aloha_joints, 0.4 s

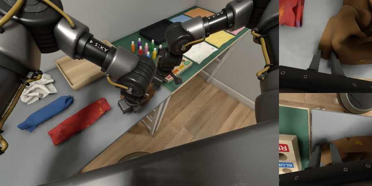R joints 108 32 -123 119 -55 -4 -53, 483 -199 15, 12 12 -98, -73 69 -1, 25. L joints 108 -17 -112 112 -70 -1 58, 381 -41 15, 21 8 -97, 35 -94 0, 26. Torso joints 629. Base. Head -14 55. Camera 119 -17 514, 56 -14 -82, -24 -97 0
[1.881, -0.304, -1.954, 1.954, -1.213, -0.017, 1.004, 0.23, 1.884, 0.551, -2.144, 2.078, -0.955, -0.065, -0.928, 0.23, 0.629, 0.000, 0.000, 0.000, -0.243, 0.961]

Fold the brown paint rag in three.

[1.888, -0.310, -1.972, 1.952, -1.192, -0.016, 1.004, 0.18, 1.882, 0.540, -2.144, 2.079, -0.960, -0.068, -0.918, 0.17, 0.629, 0.000, 0.000, -0.001, -0.243, 0.961]
